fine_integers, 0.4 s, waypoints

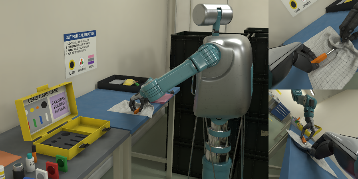R 484 -75 848, 24 56 -79, 31 73 61, 0, tips 15 45 122, 16 58 126, 4 52 124. L 492 64 838, 1 -21 -98, -100 2 -2, 16, tips 16 -33 124, 21 -64 125, 4 -64 125. Base. Camera -212 1763 1462, 38 -89 -26, -92 -40 1
48367,-7525,84770,5760,27933,9553,0,1518,4532,12171,1647,5818,12564,402,5181,12382,49230,6370,83808,20932,-21407,2438,1625,1587,-3291,12375,2086,-6388,12516,415,-6444,12541,0,0,0

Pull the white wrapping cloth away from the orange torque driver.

47910,-8607,85119,6550,27677,9265,0,1877,6559,11160,1994,3672,11660,469,4616,12087,49213,6351,83691,20927,-21414,2441,116,1753,-5383,11579,2025,-5081,12111,450,-5630,12235,-3,-1,0
